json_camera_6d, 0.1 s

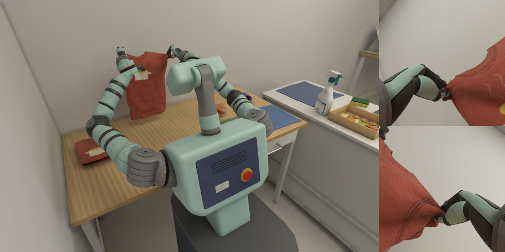R -119 -398 1241, -55 8 83, -37 -92 -16, 0, tips 13 32 105, 18 43 106, 3 36 105. L -346 -351 1121, -37 -3 93, 24 96 13, 0, tips 13 -32 105, 18 -43 106, 3 -39 106. Base. Camera 1523, -4 -84 -55
{"right": {"position": [-0.119, -0.398, 1.241], "rotation": [-0.750, 0.389, -0.535, -0.365, -0.918, -0.156], "gripper": 0.000, "thumb": [0.013, 0.032, 0.105], "index": [0.018, 0.043, 0.106], "middle": [0.003, 0.036, 0.105]}, "left": {"position": [-0.346, -0.351, 1.121], "rotation": [0.899, -0.269, 0.346, 0.239, 0.963, 0.128], "gripper": 0.000, "thumb": [0.013, -0.032, 0.105], "index": [0.018, -0.043, 0.106], "middle": [0.003, -0.039, 0.106]}, "base": [0.000, 0.000, 0.000]}

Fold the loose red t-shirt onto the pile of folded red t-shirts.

{"right": {"position": [-0.120, -0.398, 1.245], "rotation": [-0.750, 0.389, -0.535, -0.365, -0.918, -0.156], "gripper": 0.000, "thumb": [0.018, 0.069, 0.084], "index": [0.014, 0.017, 0.092], "middle": [0.005, 0.026, 0.098]}, "left": {"position": [-0.347, -0.350, 1.124], "rotation": [0.899, -0.270, 0.345, 0.239, 0.962, 0.129], "gripper": 0.000, "thumb": [0.018, -0.067, 0.086], "index": [0.015, -0.017, 0.092], "middle": [0.005, -0.026, 0.098]}, "base": [0.000, 0.000, 0.000]}
